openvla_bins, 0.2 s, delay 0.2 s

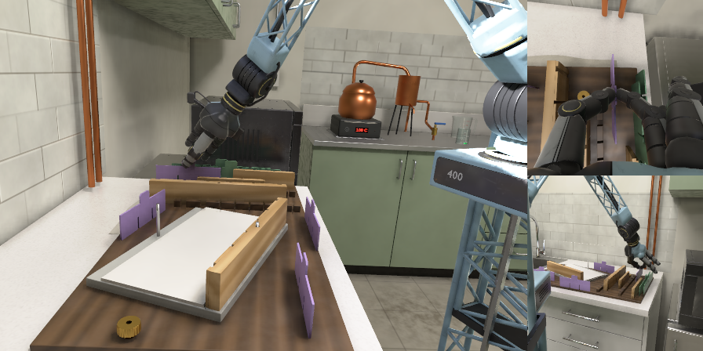R -194 -43 1012, -62 71 32, 6 -36 93, 0, tips 0 -10 175, 30 102 174, 0 9 178, -30 96 176. Camera 331, 6 -96 -26

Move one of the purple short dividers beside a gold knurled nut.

128 131 129 128 128 128 0 128 128 128 128 128 128 128 128 128 128 128 128
